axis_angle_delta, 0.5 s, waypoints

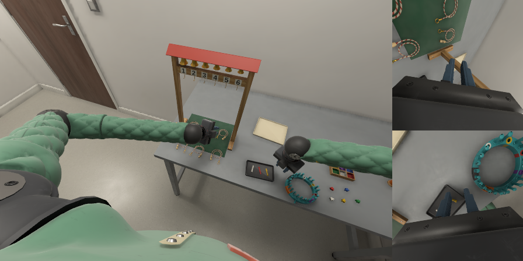R 604 -261 82, 14 -11 -98, -61 -79 0, 30. L 679 85 146, 70 -38 -60, 63 -5 77, 16. Head 17 51. Camera 136 22 825, 59 18 -78, 29 -96 0

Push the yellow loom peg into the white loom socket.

right position: -0.9 -5.2 0.6; rotation: -0.62 -0.79 0.00 17.5
left position: 0.0 0.0 0.0
head: -0.1 0.0
